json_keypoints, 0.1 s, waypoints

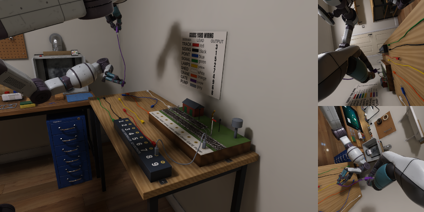R 732 371 471, 35 26 -90, -58 81 0, 0, tips 22 43 153, 24 69 155, 9 56 79. L 755 411 154, 63 -70 -35, 67 71 -21, 0, tips 22 -47 153, 24 -73 155, 9 -56 79. Base. Camera 417 -832 445, 41 85 -33, 90 -43 1
{"right": {"points": [689.9, 340.0, 578.5, 738.2, 362.7, 470.6, 726.5, 379.0, 470.6], "thumb": [21.5, 43.4, 152.7], "index": [24.4, 69.3, 155.0], "middle": [8.7, 56.1, 78.7]}, "left": {"points": [679.3, 494.9, 195.6, 761.3, 418.3, 152.0, 747.8, 404.1, 156.2], "thumb": [22.0, -46.8, 153.1], "index": [24.3, -73.5, 155.2], "middle": [8.8, -56.3, 78.6]}, "base": [0.0, 0.0, 0.000]}

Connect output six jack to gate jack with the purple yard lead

{"right": {"points": [690.9, 340.8, 579.5, 739.4, 363.4, 471.7, 727.7, 379.6, 471.7], "thumb": [26.5, 64.8, 145.5], "index": [27.9, 48.1, 146.6], "middle": [8.8, 56.1, 78.6]}, "left": {"points": [679.6, 495.2, 197.7, 761.9, 419.1, 153.7, 748.1, 404.6, 157.8], "thumb": [21.8, -45.1, 153.2], "index": [24.7, -74.2, 155.2], "middle": [8.8, -55.3, 79.4]}, "base": [0.7, 0.7, -0.001]}
